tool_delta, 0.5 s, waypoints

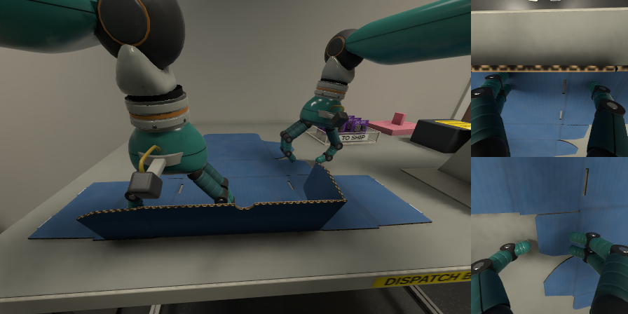R 168 194 400, -18 98 -2, -98 -19 -6, 56, tips 0 -37 134, 12 36 136, -12 36 135. L -79 196 213, 1 99 11, -100 1 0, 126, tips 0 72 146, 12 -71 146, -12 -70 147. Base. Head 0 25. Camera 1064, 0 42 91, 100 0 0

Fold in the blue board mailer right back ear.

R499498513500500500499t500500500i500500499m500500500 L502502512499500500485t500489503i500513504m500500500 E500500
